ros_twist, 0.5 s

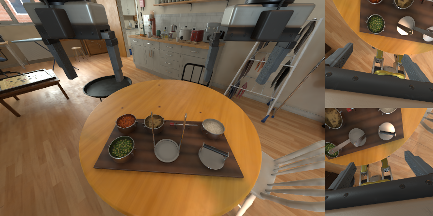R 382 -129 394, 0 0 -100, 0 -100 0, 110. L 352 197 396, 0 0 -100, 0 -100 0, 110. Base. Camera 125 10 496, 77 9 -63, 11 -99 0

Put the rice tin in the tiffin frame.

right_twist: {linear: {x: 0.000, y: -0.002, z: 0.000}, angular: {x: 0.00, y: 0.00, z: 0.00}}
right_gripper: {position: 0.110}
left_twist: {linear: {x: 0.002, y: -0.002, z: 0.000}, angular: {x: 0.00, y: 0.00, z: 0.00}}
left_gripper: {position: 0.110}
cmd_vel: {linear: {x: 0.012, y: 0.001}, angular: {z: 0.072}}
